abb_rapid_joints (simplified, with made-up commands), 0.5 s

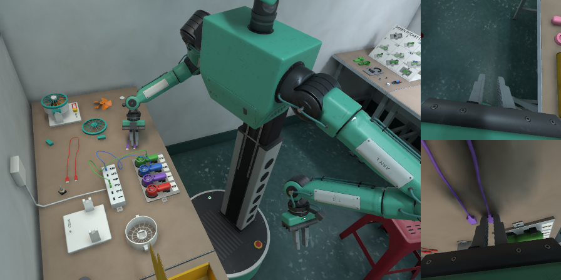R joints -36 30 17 91 77 -59 -90, 262 -467 20, 32 45 -83, -82 58 0, 11. L joints -12 79 -65 140 -3 -90 -29, 166 438 193, 20 51 -84, 93 -37 -1, 22. Torso joints 846. Base. Camera 795 531 1126, -54 -49 -69, -73 67 9
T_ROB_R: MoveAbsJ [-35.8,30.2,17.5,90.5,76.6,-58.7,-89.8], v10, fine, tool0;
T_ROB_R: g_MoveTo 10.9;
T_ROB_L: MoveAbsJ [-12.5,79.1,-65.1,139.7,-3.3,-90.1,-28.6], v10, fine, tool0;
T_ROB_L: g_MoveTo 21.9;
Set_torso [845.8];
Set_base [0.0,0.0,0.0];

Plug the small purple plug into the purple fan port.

T_ROB_R: MoveAbsJ [-37.5,39.4,13.9,104.1,64.1,-65.4,-79.0], v150, fine, tool0;
T_ROB_R: g_MoveTo 0.0;
